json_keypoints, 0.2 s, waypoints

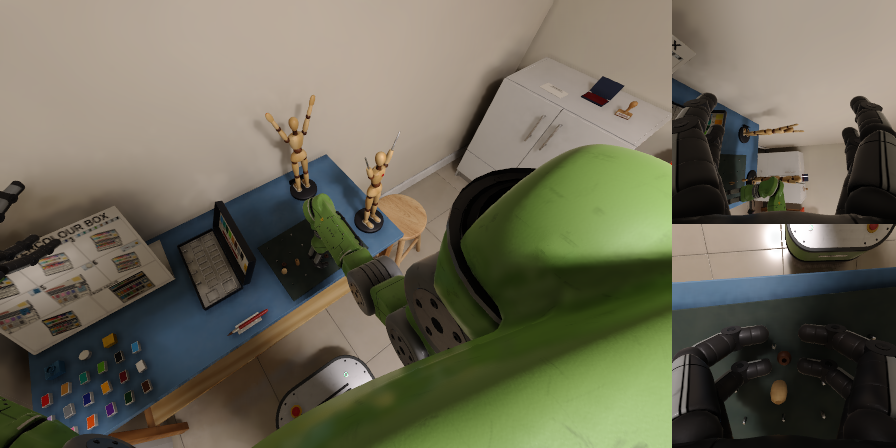R 454 -244 766, -18 0 -98, 0 100 0, 25, tips 18 -21 131, 18 21 131, -18 20 131, -18 -20 130. L 614 278 1247, 80 -57 -19, -3 -35 94, 126, tips 19 74 147, 18 -74 146, -18 -74 147, -18 74 147. Base. Head -33 57. Camera 91 -37 1643, 45 -29 -84, -54 -84 0
{"right": {"points": [475.7, -244.0, 883.7, 454.5, -266.1, 765.5, 454.5, -221.1, 765.6], "thumb": [18.4, -20.5, 131.0], "index": [18.4, 20.5, 130.8], "middle": [-18.4, 20.2, 130.8], "ring": [-18.4, -20.4, 130.4]}, "left": {"points": [519.0, 347.3, 1270.2, 612.5, 252.6, 1315.4, 616.5, 303.9, 1178.7], "thumb": [18.6, 73.7, 147.1], "index": [18.4, -73.9, 146.3], "middle": [-18.4, -73.9, 146.7], "ring": [-18.4, 74.0, 146.8]}, "base": [0.0, 0.0, 0.000], "head": [-0.573, 0.998]}

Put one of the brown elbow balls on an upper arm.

{"right": {"points": [476.4, -243.7, 872.1, 455.5, -265.8, 753.8, 455.5, -220.9, 754.0], "thumb": [18.4, -20.4, 131.0], "index": [18.4, 20.7, 130.7], "middle": [-18.4, 19.7, 130.6], "ring": [-18.4, -20.9, 131.0]}, "left": {"points": [519.3, 347.3, 1270.1, 612.8, 252.6, 1315.3, 616.7, 304.0, 1178.6], "thumb": [18.6, 74.6, 147.0], "middle": [-18.4, -73.8, 146.8], "ring": [-18.4, 74.0, 146.9]}, "base": [0.0, -0.2, 0.000], "head": [-0.571, 0.998]}
